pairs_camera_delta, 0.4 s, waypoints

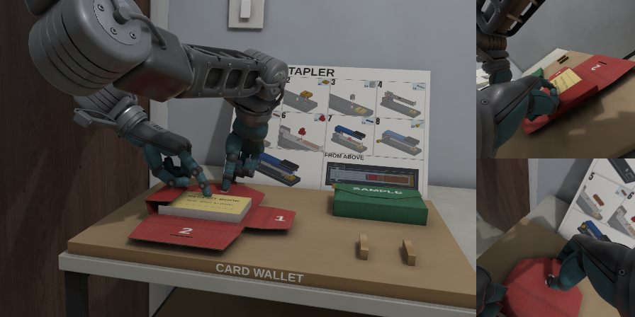R -19 49 906, -30 95 -5, 14 10 99, 16, tips 15 25 125, 15 69 125, 7 43 74, -10 41 66. L -108 64 828, 19 97 13, -95 15 26, 0, tips 33 -78 95, 29 -110 121, 5 -40 63, -10 -38 59. Base. Camera 276, 4 -98 -21

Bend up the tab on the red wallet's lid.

R: position x=-2 y=+4 z=-2 rotation rx=+9.1 ry=+2.8 rz=-1.6 grip=-1 thumb thumb_x=+0 thumb_y=+0 thumb_z=+0 index index_x=+0 index_y=+0 index_z=+0 middle middle_x=-1 middle_y=+0 middle_z=+0 ring ring_x=+0 ring_y=+0 ring_z=+0 | L: position x=-5 y=+10 z=+7 rotation rx=+1.7 ry=-0.7 rz=+2.2 thumb thumb_x=+0 thumb_y=+0 thumb_z=+0 index index_x=-4 index_y=+19 index_z=+5 middle middle_x=+0 middle_y=+0 middle_z=+0 ring ring_x=+0 ring_y=+0 ring_z=+0 | base forward=+0 left=+0 turn_left=+0.0
